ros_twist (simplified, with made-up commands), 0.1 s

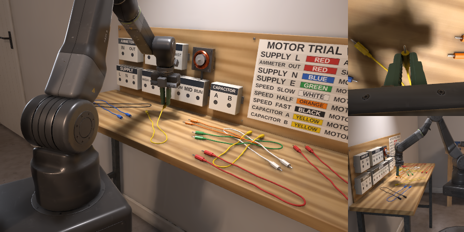R 510 270 893, 9 6 -99, 56 -83 0, 11. Base. Camera -32 -545 1187, 55 76 -34, 82 -57 5

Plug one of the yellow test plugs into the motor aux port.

twist: {linear: {x: 0.011, y: -0.096, z: -0.150}, angular: {x: 0.00, y: -0.04, z: 0.53}}
gripper: {position: 0.000}
cmd_vel: {linear: {x: 0.000, y: 0.000}, angular: {z: 0.00}}
